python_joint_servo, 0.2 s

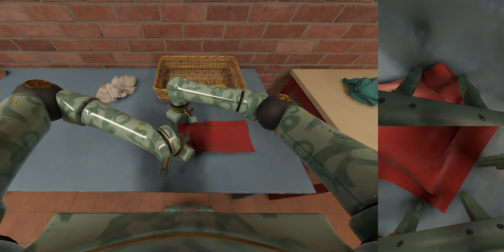R joints 79 3 -85 74 102 -106 -124, 497 35 12, 0 0 -100, -75 67 0, 75. L joints 89 23 -112 127 66 -84 104, 375 17 15, 32 -24 -92, 59 80 0, 70. Torso joints 274. Base. Head 0 56. Camera 162 0 497, 56 0 -83, 0 -100 0
right.servo_j([1.381, 0.045, -1.488, 1.286, 1.788, -1.852, -2.165])
right.gripper.move(0.075)
left.servo_j([1.555, 0.395, -1.947, 2.216, 1.150, -1.461, 1.813])
left.gripper.move(0.070)
torso.move(0.274)
base.move(0.000, 0.000, 0.000)
head.move(0.001, 0.978)

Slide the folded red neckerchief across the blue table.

right.servo_j([1.378, 0.043, -1.487, 1.276, 1.793, -1.852, -2.172])
right.gripper.move(0.068)
left.servo_j([1.552, 0.396, -1.948, 2.209, 1.145, -1.455, 1.806])
left.gripper.move(0.062)
